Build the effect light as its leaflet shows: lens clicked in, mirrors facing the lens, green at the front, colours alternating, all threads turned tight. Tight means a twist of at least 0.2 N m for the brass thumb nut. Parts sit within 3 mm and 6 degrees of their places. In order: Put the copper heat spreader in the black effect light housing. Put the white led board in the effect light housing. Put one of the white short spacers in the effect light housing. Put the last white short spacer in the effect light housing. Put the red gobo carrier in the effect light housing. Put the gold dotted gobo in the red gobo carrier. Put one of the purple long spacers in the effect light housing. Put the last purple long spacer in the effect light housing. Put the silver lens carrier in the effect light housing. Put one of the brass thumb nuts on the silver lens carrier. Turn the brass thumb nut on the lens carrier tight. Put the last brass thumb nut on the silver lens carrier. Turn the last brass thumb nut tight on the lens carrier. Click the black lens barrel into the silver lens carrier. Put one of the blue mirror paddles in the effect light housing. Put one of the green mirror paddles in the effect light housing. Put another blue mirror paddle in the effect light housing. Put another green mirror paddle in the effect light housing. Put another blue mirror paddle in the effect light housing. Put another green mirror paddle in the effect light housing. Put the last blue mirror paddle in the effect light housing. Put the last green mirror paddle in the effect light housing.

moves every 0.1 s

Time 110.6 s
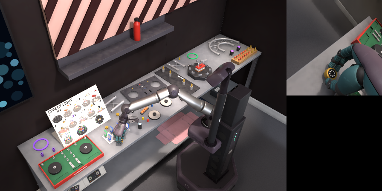C542 R458887565499600499453499412021t516529624i524565625m506565626r490540561l479540555e551818616

R521448523500505500500
R534447539500508500500t500511497r500501497l500500498
R544453552500511500500
R552462561500513500500r500501498l500501498
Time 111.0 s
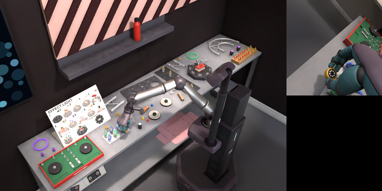C542 R468872577499600499445499416021t515529624i524565625m506565626r490541558l479540553e562804622

R556469565500514499500
R559474566500515499500r499501498l500501498e569454516
R559477567500515499500e569459509
R560480568500515499500
